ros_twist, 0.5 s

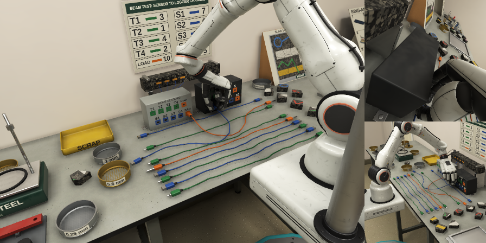R 623 15 43, 4 0 -100, -10 -100 -1, 16, tips 21 47 177, 33 84 178, 9 85 178, -14 57 87, -31 57 79. Base. Camera -234 552 539, 80 -34 -49, -44 -90 -9

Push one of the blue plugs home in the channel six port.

twist: {linear: {x: 0.000, y: 0.000, z: 0.000}, angular: {x: 0.00, y: 0.00, z: 0.00}}
gripper: {position: 0.000}
thumb: {thumb_x: -0.001, thumb_y: 0.007, thumb_z: 0.001}
index: {index_x: 0.001, index_y: -0.005, index_z: 0.000}
middle: {middle_x: 0.000, middle_y: -0.018, middle_z: 0.000}
ring: {ring_x: 0.000, ring_y: -0.001, ring_z: 0.010}
little: {little_x: 0.001, little_y: -0.001, little_z: 0.005}
cmd_vel: {linear: {x: 0.000, y: 0.000}, angular: {z: 0.000}}
